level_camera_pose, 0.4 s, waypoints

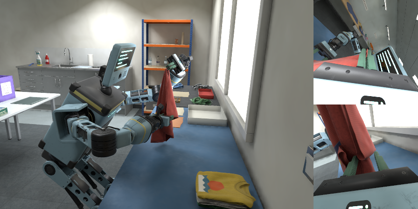R 68 428 1275, 46 9 88, 88 0 -47, 49. L 70 151 1325, -49 9 -87, -56 -80 23, 4. Base. Camera 662, 0 27 96, 100 -2 0
R517607569546509588588500453049 L518538581451509413444420523004 B500500500

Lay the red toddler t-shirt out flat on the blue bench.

R517605569546509588588500453049 L518538581451509413444420523006
